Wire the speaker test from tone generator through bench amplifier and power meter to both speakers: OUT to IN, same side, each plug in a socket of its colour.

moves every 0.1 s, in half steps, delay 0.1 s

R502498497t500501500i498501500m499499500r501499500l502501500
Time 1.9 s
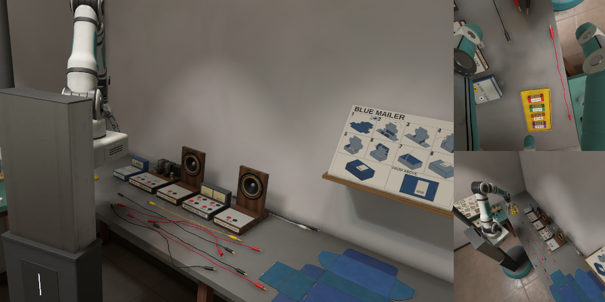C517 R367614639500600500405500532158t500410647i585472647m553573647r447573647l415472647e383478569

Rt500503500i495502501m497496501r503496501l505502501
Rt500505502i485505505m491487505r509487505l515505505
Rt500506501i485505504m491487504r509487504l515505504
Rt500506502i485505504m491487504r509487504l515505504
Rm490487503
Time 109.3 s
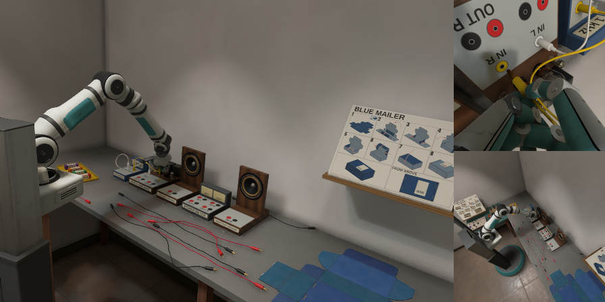C517 R430665681484575564539445574021t500523610i507495643m484482582r494505643l484495647e396547581

R497514498488500496500
R499514502490502497500
R502508504
R502506504
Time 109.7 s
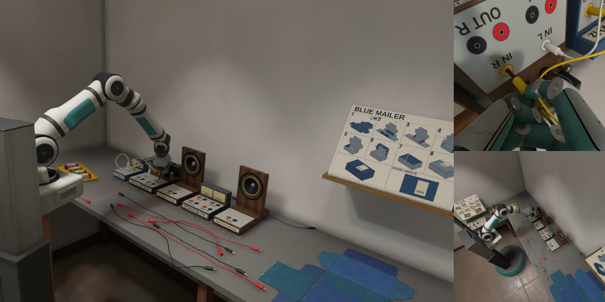C517 R429668681486579559539450577021t500523610i507495643m484482581r494505643l484495647e395549582

R502504504
R500508500
R500508497
R501504496
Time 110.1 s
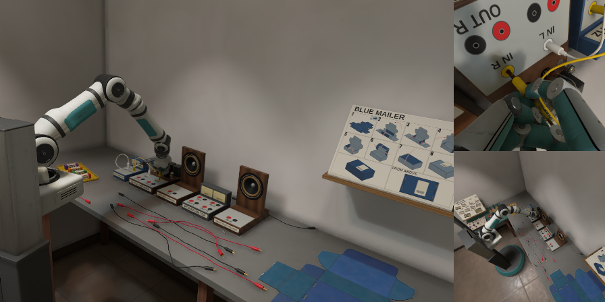C517 R430670682486579559539450577021t500523610i507495643m484482582r494505643l484495647e396550583

R500500497
hold
hold
R500502497
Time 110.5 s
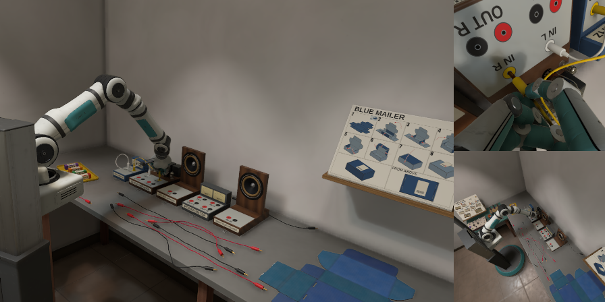C517 R430670682486579559539450577021t500523610i507495643m484482581r494505643l484495647e396551583

R500506497
R500510497
R500516497
R501520496
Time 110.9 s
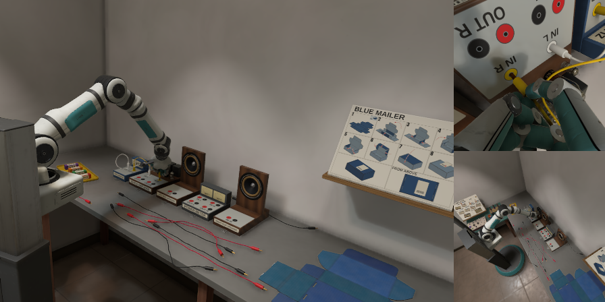C517 R430672681486579559539449577021t500523610i507496643m484482581r494506643l484495647e396551584

R502520494
R500522493
R500526493
R502524494
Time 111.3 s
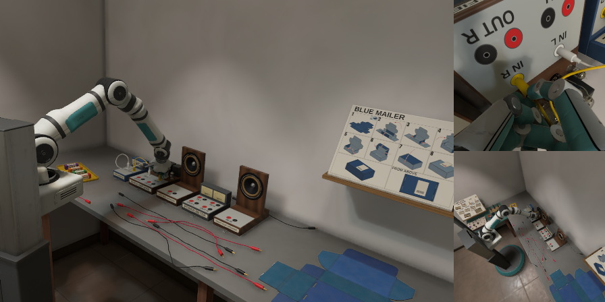C517 R430676681486579560539449577022t500523610i509498644m484482581r495507643l484495647e397554585

R501522491
R500524493i486503491r506488492
R499526494i486502492r506488492
hold
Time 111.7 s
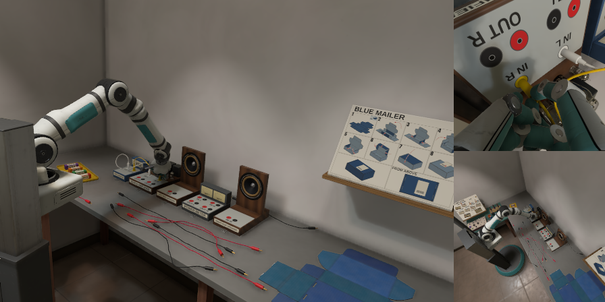C517 R430677680486579560539448576023t500523610i511501644m484482581r497510644l484495647e398555585

hold
hold
R498518499
R499512502
R497502505
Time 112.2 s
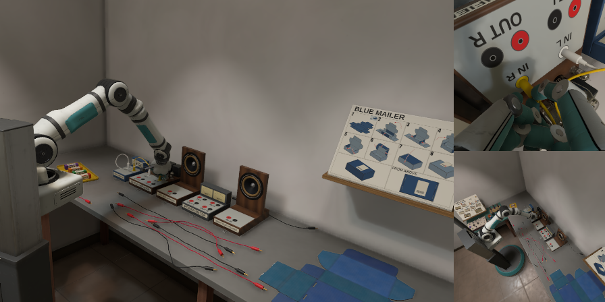C517 R430677680486579560539448576023t500523610i511501644m484482581r497510644l484495647e398555585

R495496507
R497494505
R499494502
R500494500i489506493r509492493
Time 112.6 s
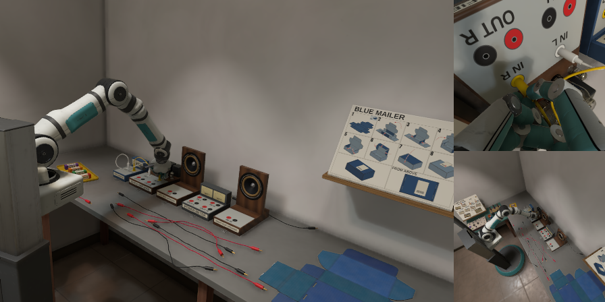C517 R430676681486579559539449577022t500523610i508497643m484482581r493506643l484495647e397554585

hold
Ri490507493
hold
Ri506498500r497505500
hold
Ri506498500r496505500
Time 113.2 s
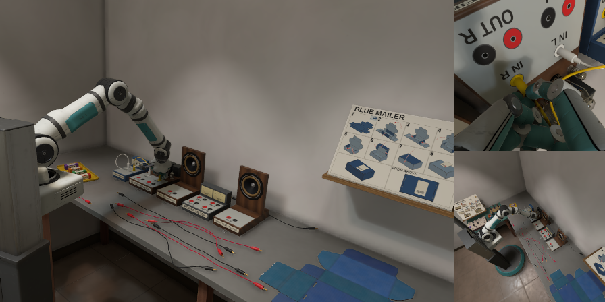C517 R430675681486579559539450577022t500523610i508496644m484482581r493506643l484495647e397554585

Ri506498500r496505500
Ri506499502r498504502
Ri503500503r500503503
Ri500501502r502500502
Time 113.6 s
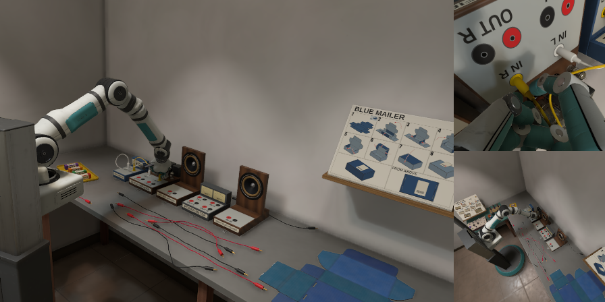C517 R430675682486579559539450577027t500523610i515494643m484482581r489512643l484495647e397554585

Ri499501502r502500502
hold
hold
R501494491
R502490480499502502500
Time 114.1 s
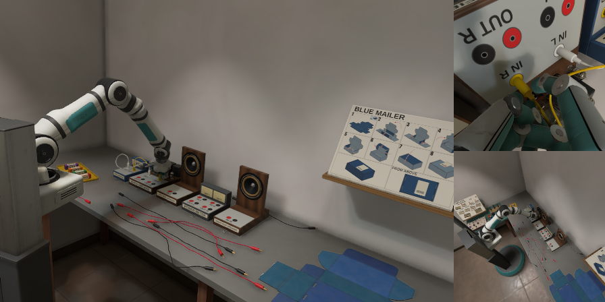C517 R430675681486579559539450577027t500523610i516495647m484482581r490513647l484495647e397553584

R500482466495506507500
R497476456492510511500
R490476451487516515500
R482480453484522518500
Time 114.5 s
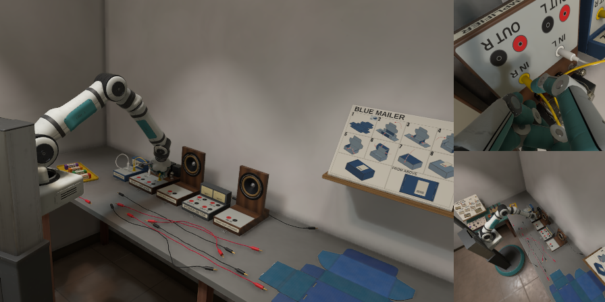C517 R430671674485581557547455576026t500523610i516495647m484482581r491513647l484495647e397549581

R477482457482524522500
R476482458481524523500
R476484458481526523500
R475484460482526522500
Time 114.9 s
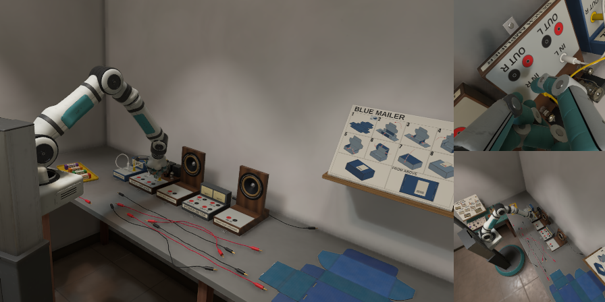C517 R425668664481585549566474571027t500523610i516495647m484482581r491513647l484495647e394542577

R475482460482524522500
R476484458481524523500
R477486459483526524500
R477484459483526524500
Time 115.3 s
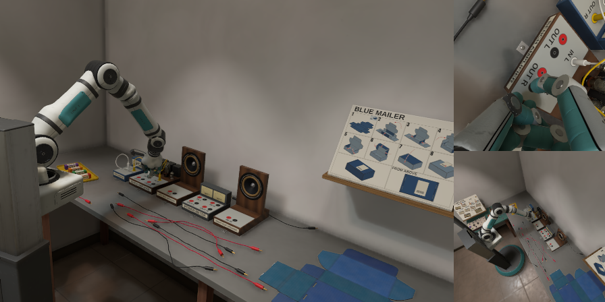C517 R419665655475588541581496559027t500523610i516495647m484482581r491513647l484495647e392537573

R479486458481524523500
R481486457481524523500
R481488457481524523500
R484490457482524522500
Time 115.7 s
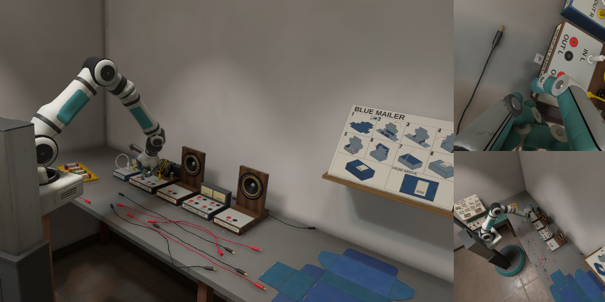C517 R414662645466588534590520539027t500523610i516495647m484482581r491513647l484495647e391533569

R487490456482524522500
R488490455483526524500
R489492453483526524500
R489494453481524523500
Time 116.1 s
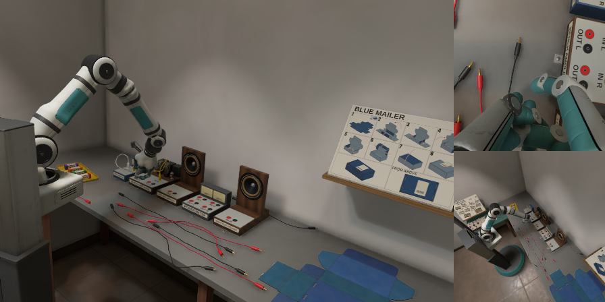C517 R411660636457585530590540517027t500523610i516495647m484482581r491513647l484495647e392531566

R494496454482524522500
R497498453482524522500
R498500452481524523500
R497500453481524523500
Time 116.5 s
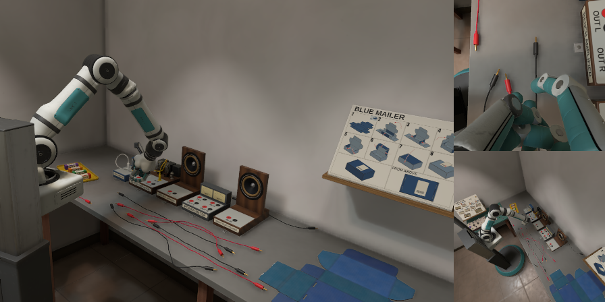C517 R410660627449582527585553497026t500523609i516495647m484482582r491513647l484495647e394531563

R500504456481526523500
R500506458482526522500
R501512461484524523500
R501516464484524523500
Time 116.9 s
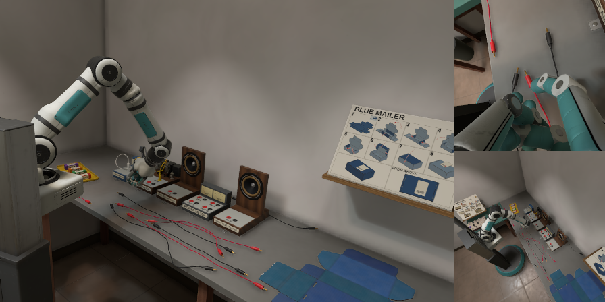C517 R410661618441576527571565474027t500523610i516495647m484482581r491513647l484495647e398532561

R503520468481524523500
R505524472481524523500
R506530477482526522500
R508536481482526522500
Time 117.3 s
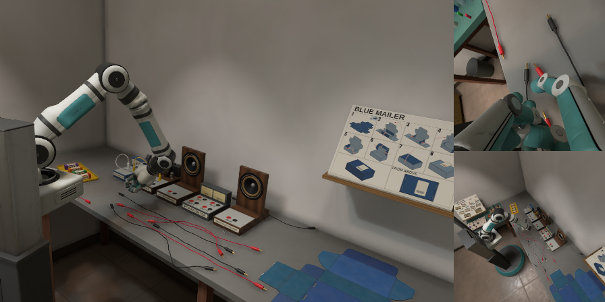C517 R410666611433569529552571453026t500523609i516495647m484482582r491513647l484495647e405537560

R509540484482524522500
R510544490482524522500
R509544491482524522500
R509542491484522518500
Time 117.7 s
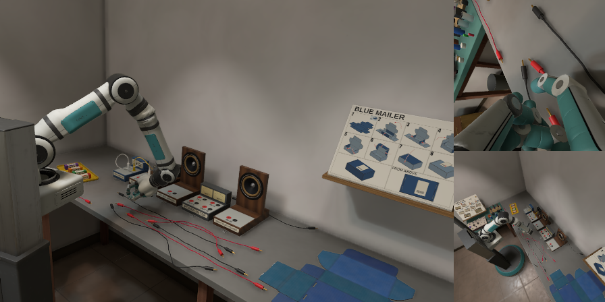C517 R412675609428561533530570435027t500524610i516495647m484482581r491513647l484495647e414546561

R507530493490518515500
R503518495493512510500
R500508497
R498502499
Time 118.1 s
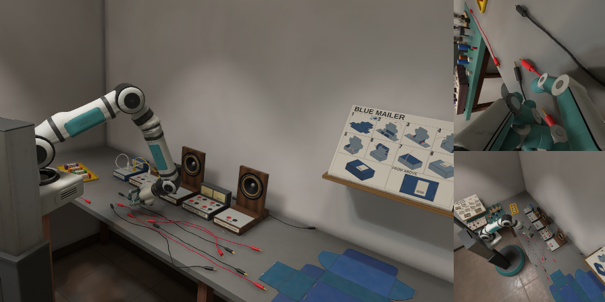C517 R414681608426557537515567427026t500523610i516495647m484482581r491513647l484495647e420555561

R498500499500500500500
hold
R497498500
R489502505
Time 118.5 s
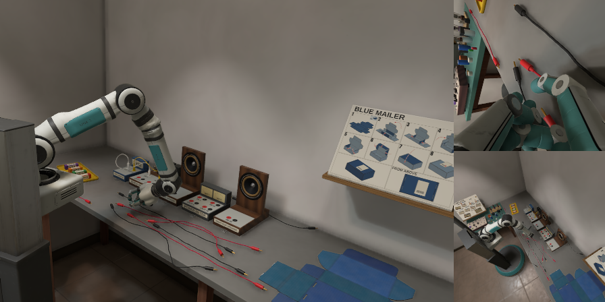C517 R414681608426556537515567427027t500524610i516495647m484482581r491513647l484495647e420555561

R477508511500498500500
R463516520500496500500
R454522526500496500500
R455528525500496500500
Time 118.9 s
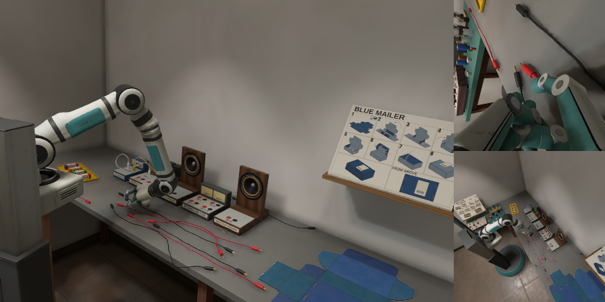C517 R408684612425556535516567427027t500523610i516495647m484482581r491513647l484495647e419556564

R463528520500496500500
R476526513
R487524505
R494518501
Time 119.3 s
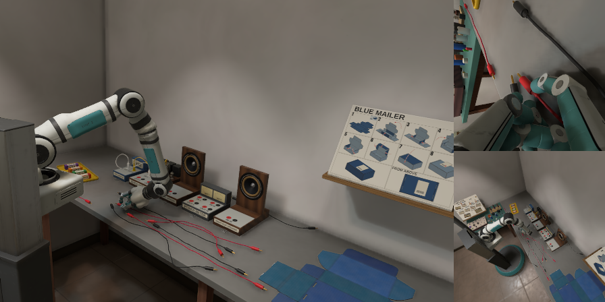C517 R401690616424556533518567427026t500523610i516495647m484482581r491513647l484495647e417560570

R498510499
Ri502502501r501502501
R497504498i504505501r503505502
Ri506507502r505508502
Ri508509502r506510503
Ri496510499r511499499
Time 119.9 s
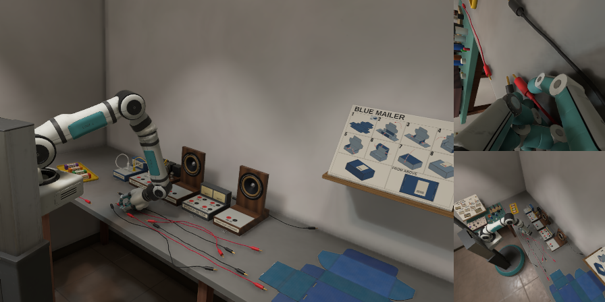C517 R401692616424556534517567428026t500523610i514493646m484482581r489510646l484495647e418562571

Ri489510492r512492492
Ri489509492
Ri497505497r506498496
Ri500506499r506501498
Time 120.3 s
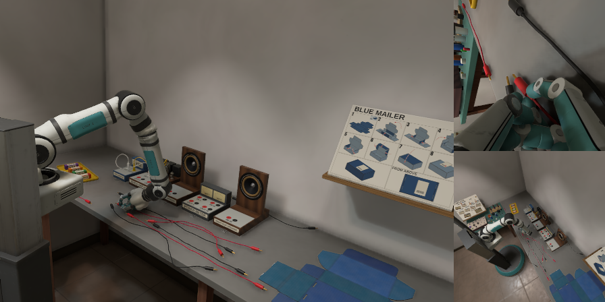C517 R401692616424556534517567428022t500524610i508496643m484482581r494506643l484495647e418563571

Ri501506500
Ri502506500r505502499
hold
hold
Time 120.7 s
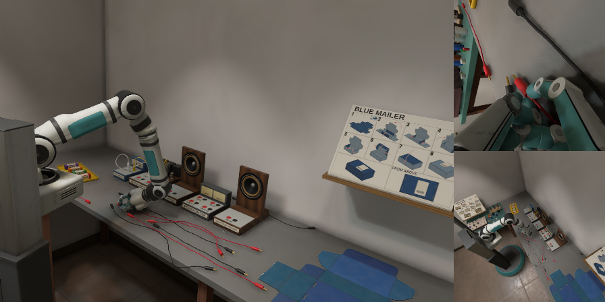C517 R401692616425556534517567428022t500523610i509496644m484482581r494507643l484495647e418563571

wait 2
Ri491504496r506493496
Ri488505491r508490491
hold
Ri490506492
Rr509493492
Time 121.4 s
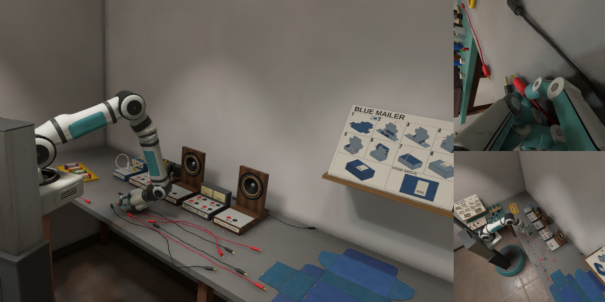C517 R401692616425556534517567428021t500524610i507495643m484482581r493505643l484495647e418563571

hold
hold
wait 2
R500490500
R497478500
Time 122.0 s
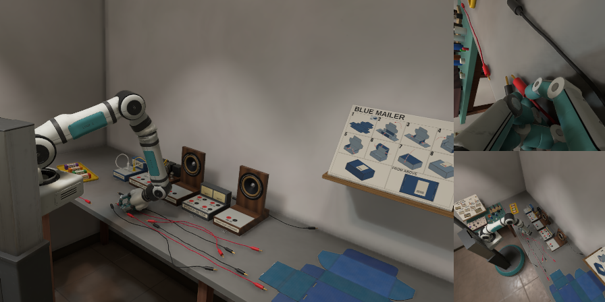C517 R401692616425556534517567428022t500523610i507495643m484482581r493506643l484495647e417562571

R491466506500498497500
R483458517501498496500
R468460538499498494500
R453468555499498492500
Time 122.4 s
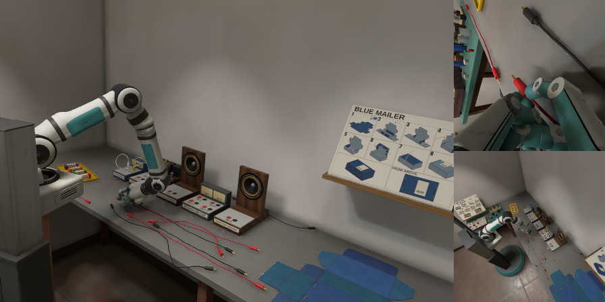C517 R397684620426559533520566427022t500523610i507496643m484482581r493506643l484495647e412555572

R444478568498498489500
R439486572498498489500
R436488575498498489500
R436486575498498489500
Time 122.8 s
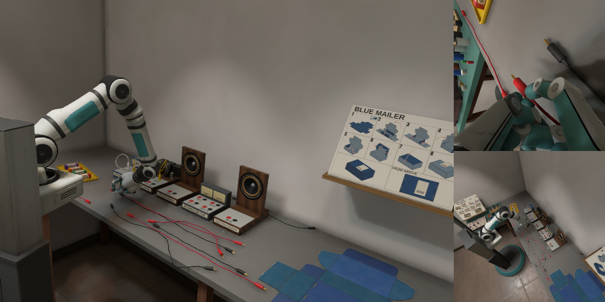C517 R385681636431565530527562427021t500523609i507496643m484482581r493506643l484495647e399550580

R438488573498500489500
R438488573500500490500
R438486573500498490500
R438488573498498489500
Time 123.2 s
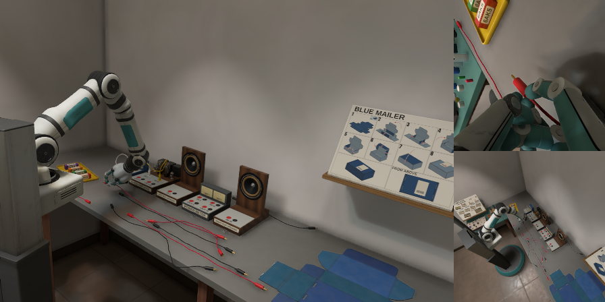C517 R373679650435570529532559426022t500524610i507496643m484482581r493506643l484495647e390548585

R439488575498498489500
R439488575498498489500
R438488573498498489500
R438486573500498490500
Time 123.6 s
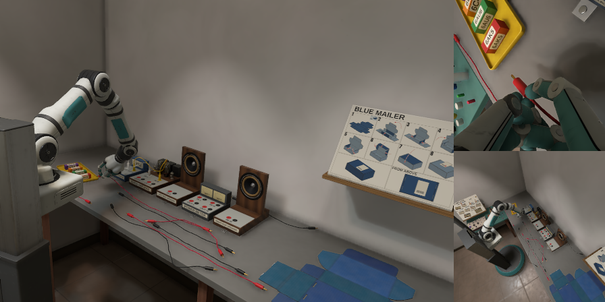C517 R358677669442577525539554425021t500523609i507496643m484482581r493506643l484495647e375549592

R438486573501498488500
R438488573498498489500
R439488575498498489500
R440488573498498489500
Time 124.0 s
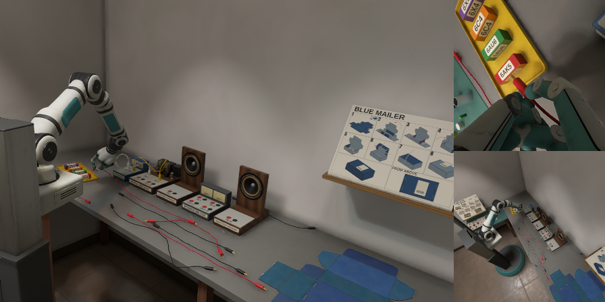C517 R344675686448582523545549426022t500524610i507496643m484482581r493506643l484495647e365554598

R440486573498498489500
R442486571499498487500
R455482566500498483500
R475476556498496479500
